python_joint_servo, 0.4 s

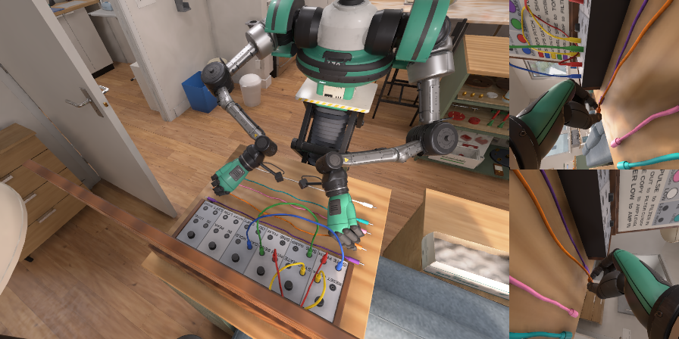R joints 66 35 -89 96 10 -96 54, 536 -224 33, 5 -70 -72, 100 -2 9, 0, tips 13 36 125, 16 57 126, 6 44 65, -10 42 58, -22 41 52. L joints 38 26 -53 95 -16 -93 30, 539 210 33, 7 69 -72, -100 1 -8, 0, tips 14 -35 125, 16 -56 126, 7 -45 64, -10 -42 57, -22 -42 52. Torso joints 336. Base. Camera 877 145 635, -57 -37 -73, -46 88 -8
right.servo_j([1.149, 0.619, -1.558, 1.667, 0.181, -1.669, 0.940])
right.gripper.move(0.000)
right.move_thumb(0.013, 0.036, 0.125)
right.move_index(0.016, 0.057, 0.126)
right.move_middle(0.006, 0.044, 0.065)
right.move_ring(-0.010, 0.042, 0.058)
right.move_little(-0.022, 0.041, 0.052)
left.servo_j([0.656, 0.450, -0.931, 1.664, -0.274, -1.629, 0.519])
left.gripper.move(0.000)
left.move_thumb(0.014, -0.035, 0.125)
left.move_index(0.016, -0.056, 0.126)
left.move_middle(0.007, -0.045, 0.064)
left.move_ring(-0.010, -0.042, 0.057)
left.move_little(-0.022, -0.042, 0.052)
torso.move(0.336)
base.move(0.000, 0.000, 0.000)

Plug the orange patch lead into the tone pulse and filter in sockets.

right.servo_j([1.144, 0.765, -1.416, 1.807, 0.339, -1.535, 1.008])
right.move_thumb(0.015, 0.043, 0.123)
right.move_index(0.017, 0.051, 0.124)
right.move_ring(-0.010, 0.043, 0.058)
right.move_little(-0.021, 0.041, 0.053)
left.servo_j([0.620, 0.505, -0.764, 1.800, -0.066, -1.583, 0.572])
left.move_thumb(0.016, -0.043, 0.123)
left.move_index(0.017, -0.050, 0.124)
left.move_middle(0.007, -0.044, 0.065)
left.move_ring(-0.011, -0.042, 0.058)
left.move_little(-0.021, -0.041, 0.053)
base.move(0.000, 0.000, -0.001)
